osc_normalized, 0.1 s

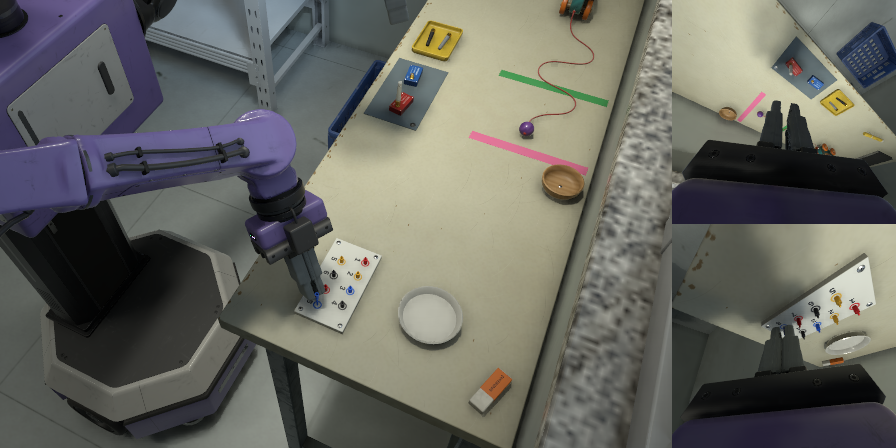R 535 -68 39, 41 -24 -88, 51 86 0, 5. L 490 315 216, 22 14 -97, -50 87 1, 11. Camera 745 -421 740, -26 53 -81, 90 43 0

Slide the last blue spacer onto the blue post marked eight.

[0.000, 0.000, -0.007, 0.000, 0.000, 0.000, 0.89, 0.000, 0.000, 0.000, 0.000, 0.000, 0.000, 0.76]
